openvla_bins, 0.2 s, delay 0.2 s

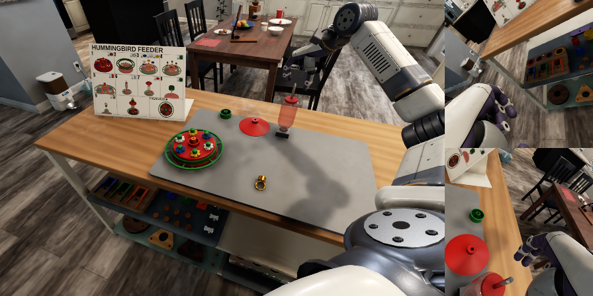R 246 -220 684, 0 72 69, -54 -58 61, 61, tips 15 9 125, 23 85 125, 6 84 125, -10 40 66, -21 39 59. L -503 293 374, -1 66 75, 14 74 -65, 23, tips 17 -20 106, 16 -73 108, 6 -44 74, -10 -40 66, -21 -39 59. Base. Head -33 44. Camera 546, 0 -72 -69

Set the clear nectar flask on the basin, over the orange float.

128 139 138 128 129 129 160 128 128 128 128 128 128 128 128 128 128 128 128 128 128 128 128 128 128 128 128 128 62 128 128 128 128 128 128 128 128 128 128 128 128 128 128 128 128 128 128 128 128
